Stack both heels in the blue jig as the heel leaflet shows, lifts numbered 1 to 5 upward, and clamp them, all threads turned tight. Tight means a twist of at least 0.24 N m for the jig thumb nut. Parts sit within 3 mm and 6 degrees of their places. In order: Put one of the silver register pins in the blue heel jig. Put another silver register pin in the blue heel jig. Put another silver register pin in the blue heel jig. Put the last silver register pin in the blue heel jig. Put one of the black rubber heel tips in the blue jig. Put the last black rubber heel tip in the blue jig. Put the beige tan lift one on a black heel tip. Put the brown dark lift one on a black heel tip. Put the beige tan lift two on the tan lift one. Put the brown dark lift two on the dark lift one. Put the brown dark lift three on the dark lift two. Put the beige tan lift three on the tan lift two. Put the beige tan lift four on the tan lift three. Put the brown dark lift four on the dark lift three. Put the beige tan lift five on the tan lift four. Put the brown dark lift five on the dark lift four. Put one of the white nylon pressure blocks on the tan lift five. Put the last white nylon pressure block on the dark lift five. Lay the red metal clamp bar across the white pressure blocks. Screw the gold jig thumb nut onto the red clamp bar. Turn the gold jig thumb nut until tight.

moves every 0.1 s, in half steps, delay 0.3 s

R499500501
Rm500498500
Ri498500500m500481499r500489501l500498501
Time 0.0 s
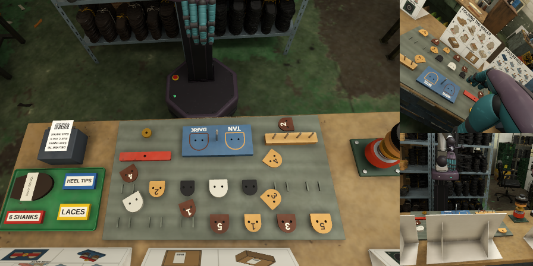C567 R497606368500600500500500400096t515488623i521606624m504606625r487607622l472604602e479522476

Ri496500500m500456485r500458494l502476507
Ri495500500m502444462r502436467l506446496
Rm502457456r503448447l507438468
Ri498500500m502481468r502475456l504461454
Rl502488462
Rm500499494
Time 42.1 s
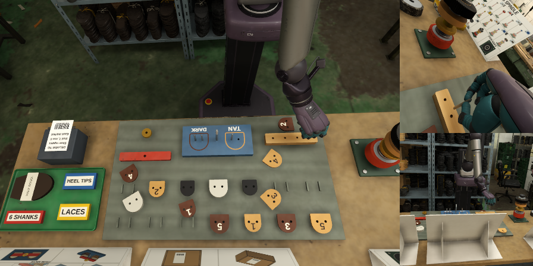C567 R567673321505600494564492423000t518537605i519554607m507544565r490541558l478541552e532540366

R374500499
R374500499
R378504501
R388508502
R422520502
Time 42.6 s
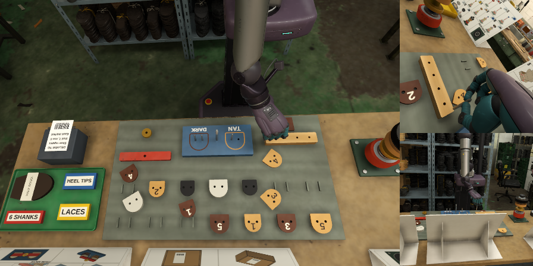C567 R539673321505600494564492423000t518537605i520554608m507545565r490541558l478541552e516540370

R456526502
R484522502
hold
hold
hold
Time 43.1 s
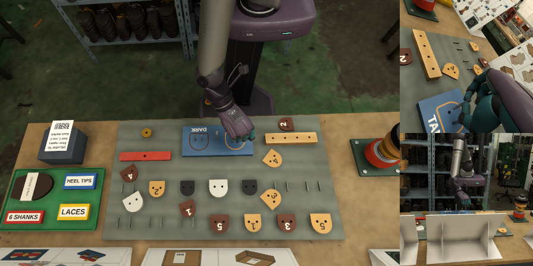C567 R520677320505600494564492423000t518537605i520554608m507545565r490541558l478541552e508545368

hold
hold
hold
R503498500
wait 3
R500508506497500500500
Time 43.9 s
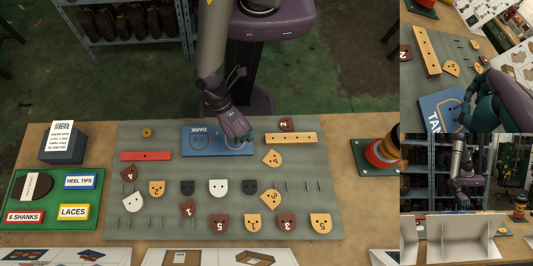C567 R520677320505600494564492423000t518537605i520554608m507545565r490541558l478541552e508545368

R499516510494500497500
R499520510
R500516506
hold
R501504501
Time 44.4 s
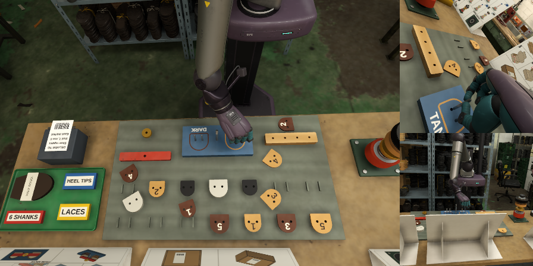C567 R520680321506599492564490424000t518537605i520554608m507545565r490541558l478541552e506547367

R500500503500498500500
R500500503
hold
hold
R501504501
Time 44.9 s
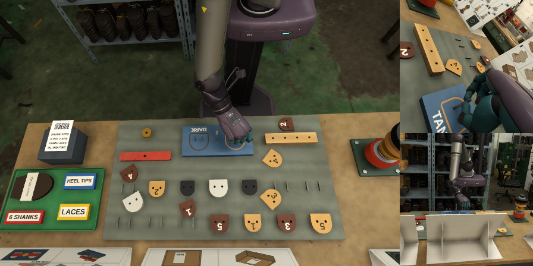C567 R520681321507599492564489424000t518537605i520554608m507545565r490541558l478541552e505548366

R500510503
R500514503
R499514501
R500510500
hold
hold
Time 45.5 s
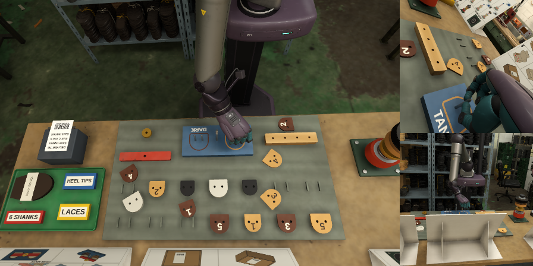C567 R520683321507599492564489424000t518537605i520554608m507545565r490541558l478541552e504550365

hold
Rt500502500r500501500
Rt500501500i500499500
Rt500499500i500501500r500499500
Rt500497500i500503500r500499500
Rt500495500i500505500
Rt499483501i498519499m500499504r500500503l500500502
Rt498480503i497523501m500500506r500500504l500500503
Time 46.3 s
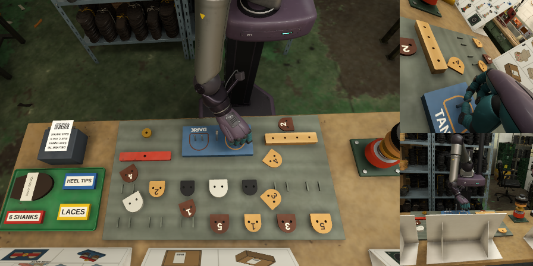C567 R520684321507599492564489424000t518536606i519554608m507545565r490541558l478541552e504551364

Rt498485502i497519501m500500506r500499503l501498505
Rt499493501i498509501m500500505r500500502l500499503
Rm500499504r500500502
Rr500500502l500500502
hold
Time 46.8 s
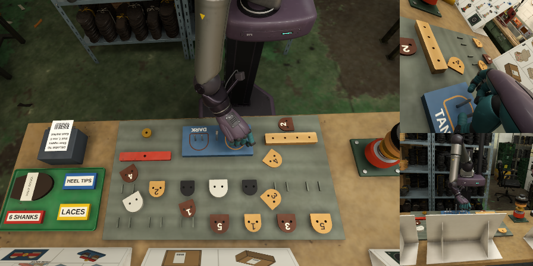C567 R520684321507599492564489424031t516516608i517578609m507545571r491541561l479540556e504551364

R500496503r499500502
R500482503l500500501
R500468500500504500500r500500502
R503452491499518499500r500500502l500499501
R504446482497536497500
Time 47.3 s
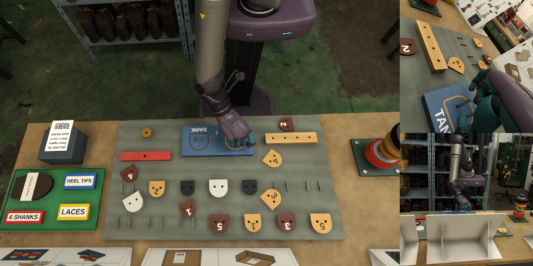C567 R520683321507599492564489424031t516515608i516579609m507543574r490541564l478540558e504550365

R507458470496556496500
R508478463497566494500l501500500
R510494462497572494500
R508498460497574494500
R507502462496576493500
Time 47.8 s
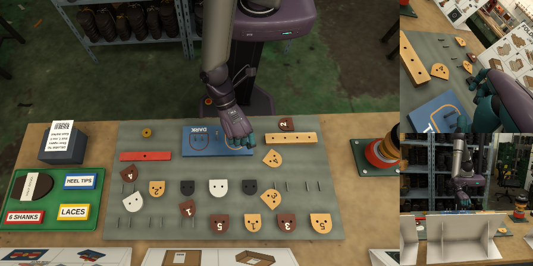C567 R521674316506599488538486409031t516515608i516579609m507543574r490540566l478539559e510543370

R505504460494576492500
R507510462494574492500
R507514462494574492500
R508516460493574490500
R507516459493574490500
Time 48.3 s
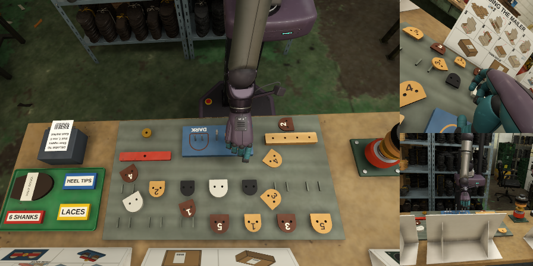C567 R522675306505598482481483403032t516515608i516579609m507543574r490540566l479539559e527544362

R507516459493574487500
R507516459493574487500
R507514459491572486500
R510514459491568486500e579538485
R510514459491568483500e528532480
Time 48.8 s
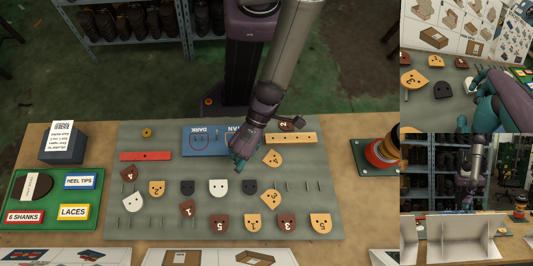C567 R524678297502597476430484431032t516515608i516579609m507543574r490540566l479539559e550550356

R507516459493570482500e493530473
R505518463493570482500e473532468
R505516466494568480500e466532466
R505520475494554483500
R503524483496536487500
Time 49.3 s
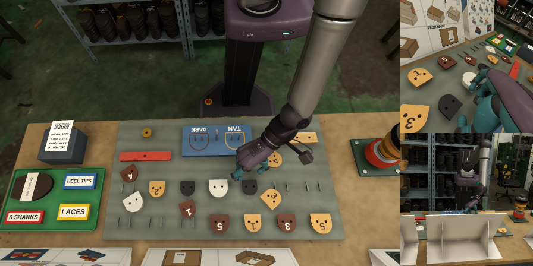C567 R526682286499595469403492478032t516515608i516579609m507543574r490540566l479539559e557557351

R499520493497518494500
R499510499
R499502501
hold
hold
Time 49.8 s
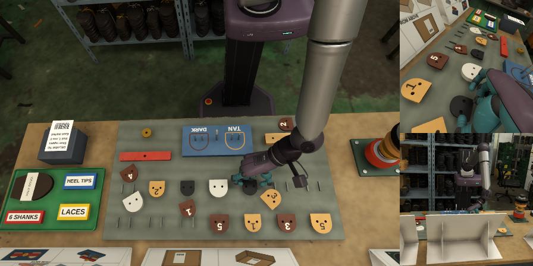C567 R527686282498594466400500505032t516515608i516579609m507543574r490540566l479539559e553563346

hold
hold
R496498501
hold
R496498501
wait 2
R499512501
R499526501
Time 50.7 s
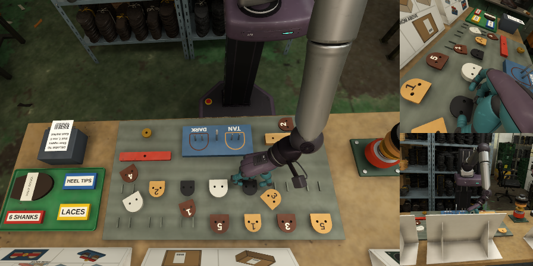C567 R526686282498594466400500505032t516515608i516579609m507543574r490540566l479539559e553563346

R499534501
R497530500
R497520503
R497508503500500500500
R500502503
hold
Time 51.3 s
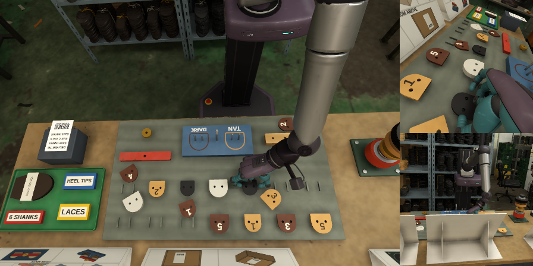C567 R526692282498594466400500505032t516515608i516579609m507543574r490540566l479539559e554568344

hold
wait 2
Rt500505498i500495499
R499500501
hold
Rt501503500i501495500
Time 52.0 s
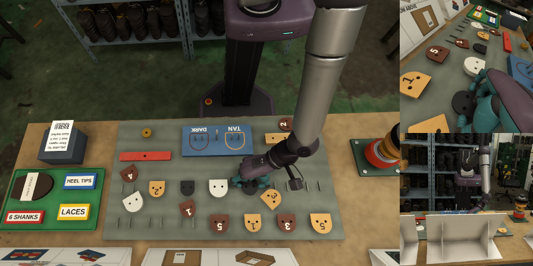C567 R526693282498594466400500505031t516515608i516579609m507543574r490540566l479539559e554568344

Rt500502500i500496499
Rt500503499i501496498m500500498r500500498l500500499
Rt500505499i501496498r500500497l500500498
R499500501m500500497
Rr500500498l500500498
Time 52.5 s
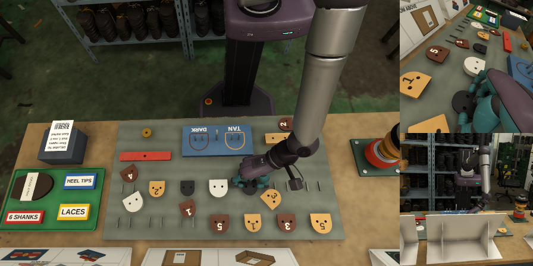C567 R526693282498594466400500505025t516518607i516574608m507543574r490540566l479539559e554568343

Ri500495499m500500498
hold
hold
R499494501t500506499i501494499m500500499r500501498l501501499
R499484501
R494468514t500507498i501493498m500500499l500501499
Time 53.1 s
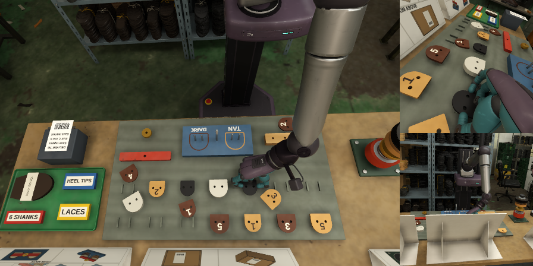C567 R526693282498594466400500505025t516519607i516574608m507544570r490540563l478539557e554568343

R490454535t501508498i501492498m500500499l500500499
R486444562
R484444588t501509498i501491497m500500498r500500499l500500499
R481448605t501510497i502490496r500501498e512430559
R478450610e512432562
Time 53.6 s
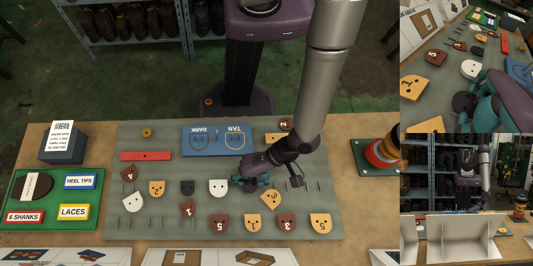C567 R526687286498594466400500505025t516519607i516574608m507544569r490541561l479540555e553561348

R477450612t501512496i502489496m500501499l501500499e509436565
R478450613
R478454613
R478460610t500513496i502487495m500500499r500500499l500501499
R479468595
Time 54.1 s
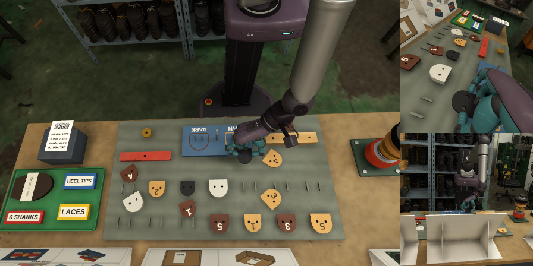C567 R521675309498594466400500505024t517520607i517574608m507544567r490542559l479540554e555545362

R485478572
R490486544t500515495i502485494m500500498r500501498l500500499
Rt500512497i502488496l500500498
R497498509t499507498i500493498m500501498
Rr499501499
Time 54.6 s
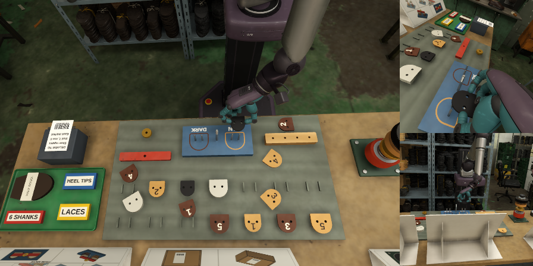C567 R518668330498594466400500505024t517520607i517574608m507544566r490542558l478541553e554536374

hold
Rm500500499
R499504496
R498512484497500500500
R497526469494498500500
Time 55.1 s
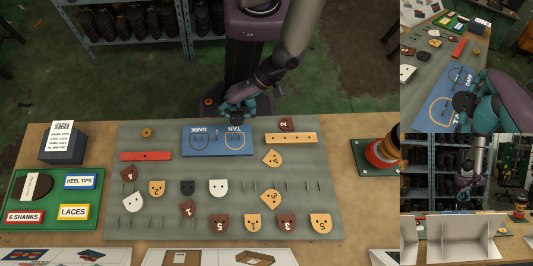C567 R517667331498594466400500505025t516520607i516574608m507545563r490543556l478541551e554536374

R497538455493498499500
R497546458493498499500
R497542472
R499538487497500500500t501509497i502491497
R499532499t501508497i501492497r500500499
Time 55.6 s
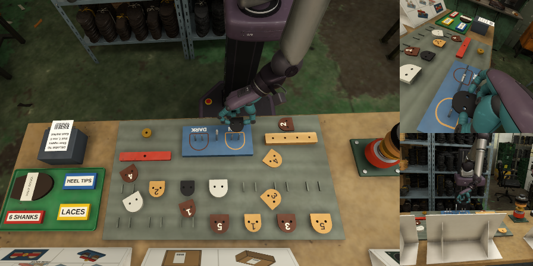C567 R517672325499593464400500504025t516520607i516574608m507545563r490543556l478541551e556542366

R499536501t501508498
R499542504
R499546504
R499544501
R499532501500502500500
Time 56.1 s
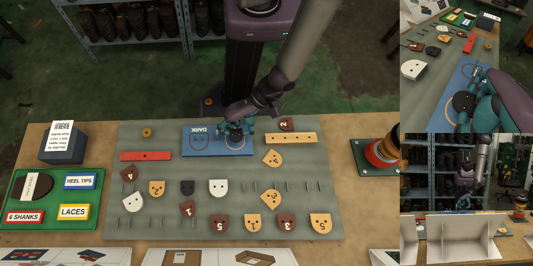C567 R517681322499593462400500504025t517520607i516574608m507545563r490543556l478541551e559550358

hold
R497504503
hold
hold
hold
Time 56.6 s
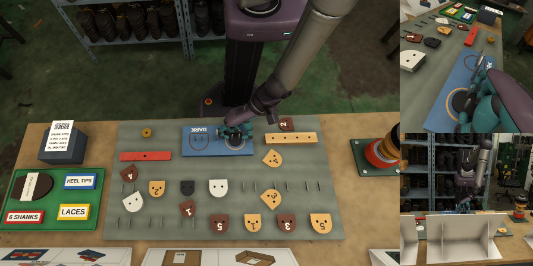C567 R517689322498593462400500505025t517520607i516574608m507545563r490543556l478541551e560556353

hold
Rt500504499i501496499
Rt500501500i500499500
Rt499498500i500502500
Rt499496500i499505500
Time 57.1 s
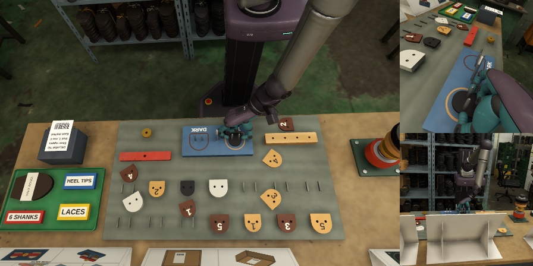C567 R517689322498593462400500505025t517519607i516574608m507545563r490543556l478541551e560556353

Rt499494502i499506502m500499503r500499502l500499501
Ri499504501m500499506r501496504l501497503
Rt500498501m500500507r500499505l501498505
Rm500500506r500499503
R499492501m500500505r500501505
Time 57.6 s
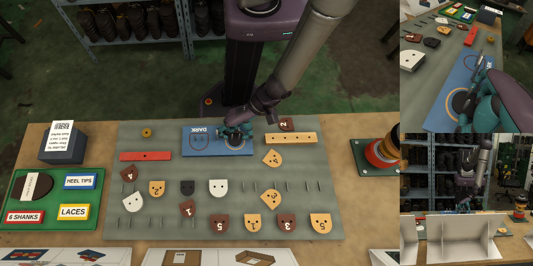C567 R517689322498593462400500505032t516515608i516579609m507544564r490543557l478541551e560556353

R499476501m500499504l500501503
R499452501l500500504
R499422501r500500502l500500503
R496404499m500500501
R491396494500498500500r500499501
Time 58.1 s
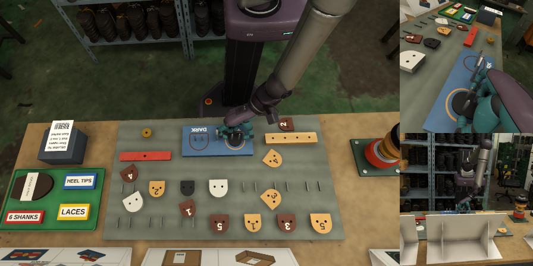C567 R517687322498593462400500505033t516514608i515580609m507544573r490541564l478539557e559553356

R472418478500496500500r500499501
R446458449500494500500
R422494426503492500500e469516469
R412518416503490500500
R410528414503490500500
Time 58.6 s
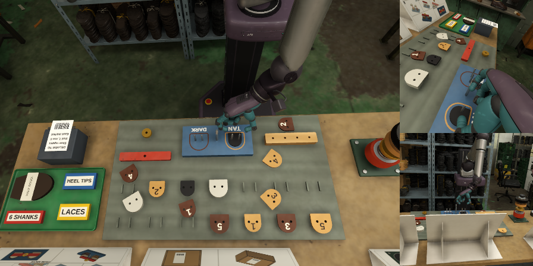C567 R514667320499593462400500503033t516514608i515580609m507543574r490540566l478539559e552538370

R412536419501492501500
R413542420500492500500
R416546420500490500500
R417548421501490499500
R419548423503492500500
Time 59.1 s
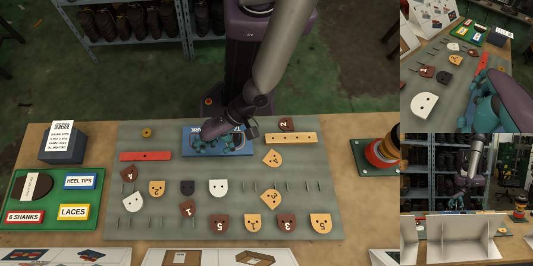C567 R495672301501593465400500497033t516514608i515580609m507543574r490540566l478539559e544549356

R433546437500494500500
R457540458500496500500
R480530480
R493516493
hold
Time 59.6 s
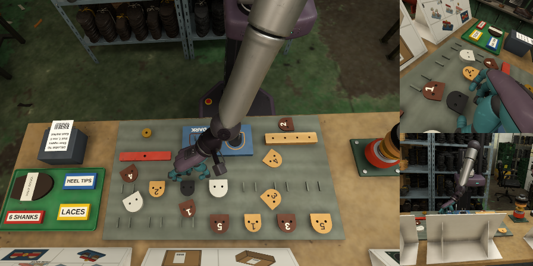C567 R478683284504594466400500490033t516514608i515580609m507543574r490540566l478539559e531563345

hold
hold
hold
hold
hold
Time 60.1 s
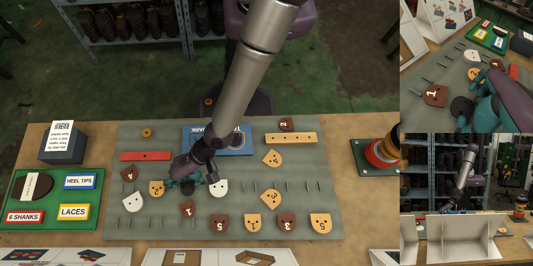C567 R476686282504594466401500490033t516514608i515580609m507543574r490540566l478539559e531565344

hold
hold
R501514504
R501528504
R501536504
R500532503
R500520503
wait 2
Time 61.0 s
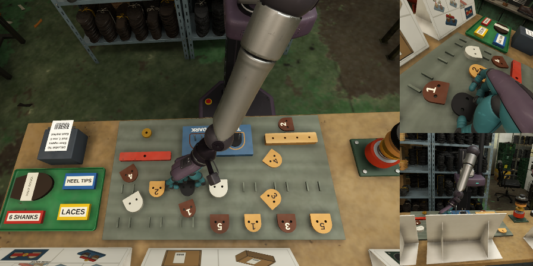C567 R477692282504594466401500490033t516514608i515580609m507543574r490540566l478539559e532569341

hold
R500500503t501505498i501495498
R499502501
hold
Rt500505499i500495500
Rt499503499i500497499
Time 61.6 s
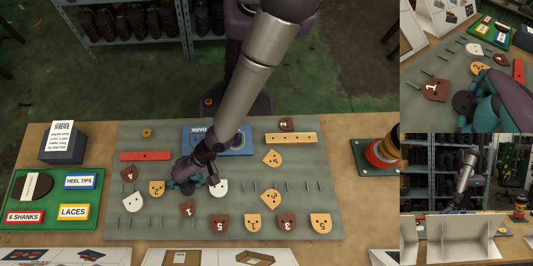C567 R477693282504594466401500490027t516517607i516576608m507543574r490540566l478539559e532571341

Rt500504499i501496499m500500498r500500499l501500499
Rt500504499m500500497r500500498l501500498
R500498503r500500497
R500490503l500500498
R500476506m500500499e509484508
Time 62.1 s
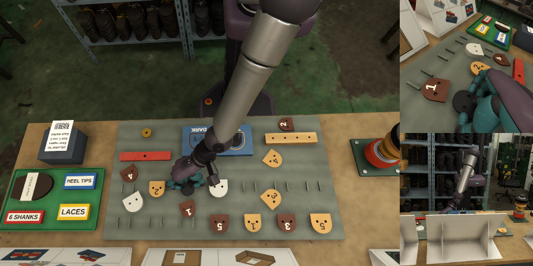C567 R476693282504594466401500490025t516519606i517574607m507544573r490540565l479539559e532571341

R504458524e517466517
R507444547t501505499i500495499m500500499r500501499e524446530
R513438575e517430542
R516440595t501506499i501493498m500500498r500501498l500501499e500420554
R519442606
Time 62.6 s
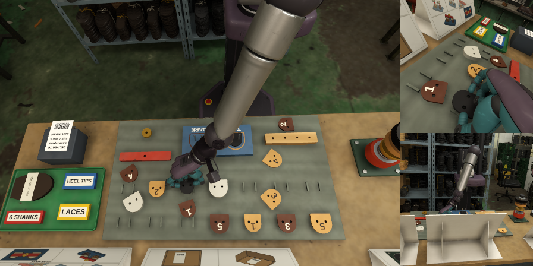C567 R477687285504594466401500490025t516519606i517575607m507544571r490540563l479539557e535565344

R518442610t500508498i501492497m500500498l500501498
R519446612500498500500
R521450613
R521460613t500510498i501491497m500500499r499500498
R519470609
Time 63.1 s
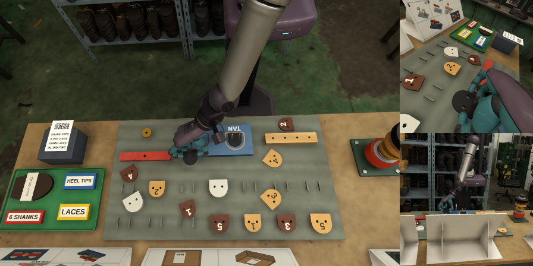C567 R481673308504594466401500489024t517519607i516574607m507544568r490541561l478540555e532546359

R515484588t501511497i502489496m500501498r500501498l500500499
R510492561
R504498532t501512496i502488496r500501499l500500499
hold
Rt501514496i502487495m500500499r500500499l501501499
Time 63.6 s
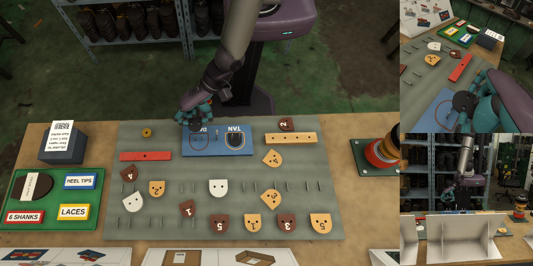C567 R485667330504594466401500489025t517520607i517574607m507544566r490542559l478540554e528536372

Rt501515496i502485495m500500498
hold
R500500500t501516495i502484494r500501499l500500499
R500508492497502500500
R503518480494504500500
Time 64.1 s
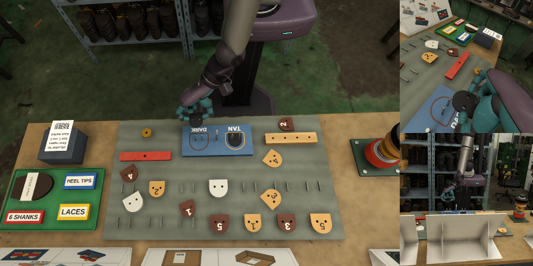C567 R485667331504594466401500489024t517520607i516574608m507545564r490542558l479541553e528536373

R504534465492506500500t502517494m500500499r499500499l500501499
R507544456492508500500
R505546463
R503540480
R501534496497500500500
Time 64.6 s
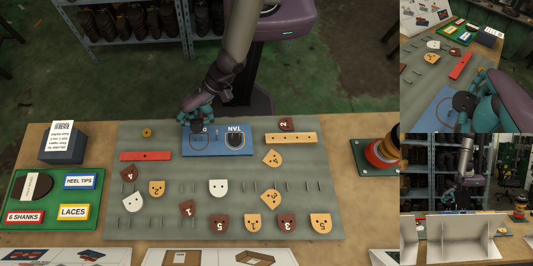C567 R486672325503593462400500492024t517520607i516574608m507545563r490543557l478542551e526541366

R499532501
R500540503
R499546501500498500500
R499546501500496500500
R499538501
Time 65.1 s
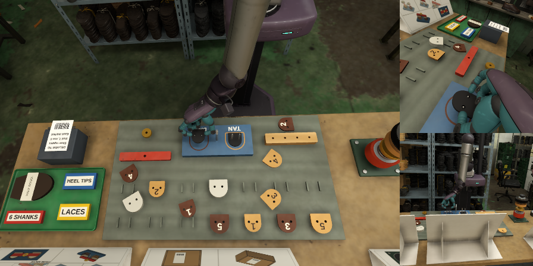C567 R486681322502592461400499493024t518520607i516574608m507545563r489543556l478542551e523549358

R500524503
hold
hold
Rt500517494i503484493
hold
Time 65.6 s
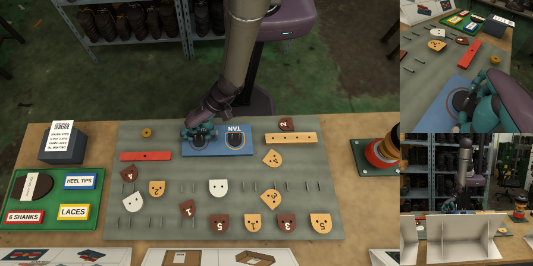C567 R486689322503592461400499491024t518520607i516574608m507545563r489543556l478542551e519556352

Rt500513496i502487495
Rt500504499i500495499
R500498503t501499500i500501500
R500496503t499497500i499503500
Rt498495501i499506501
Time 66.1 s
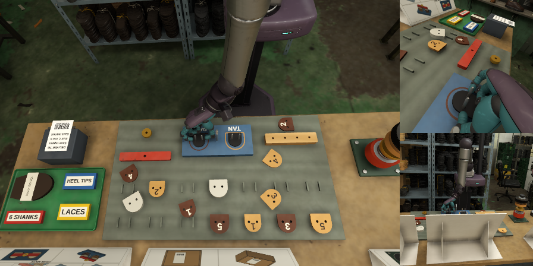C567 R486689322503592461400499491024t517520607i516573608m507545563r489543556l478542551e519556352

R500496503t499493503i499507503m500499505r500500502l501498502
R499492501t499495503i499504503m500500506r500498506l500499503
R499478501m500500506r500499505l500499504
R501460501t499500500m499500506r500499503l500499503
R501430501m499499505r500500502l501497504
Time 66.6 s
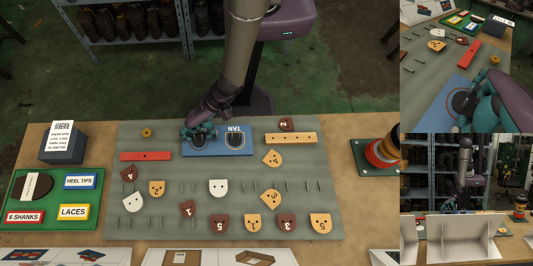C567 R486688322503592461400499491034t516513609i515581610m507544567r490542559l478541553e519555353

R501406499r500500502l501498503
R508400486m500500502l501499503
R521414467501502499500r500500502
R541452436501504499500
R557490408503504500500r500500502l500501501
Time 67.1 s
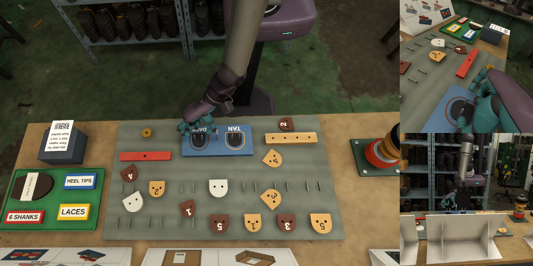C567 R486673322503592461400499491033t515513609i515580611m506543574r490541563l478538558e527542364

R566518394503506500500r500499501e565540451
R570528389503506500500e543548447
R569532393503508500500r500499501
R569532393503508500500
R569532393503508500500
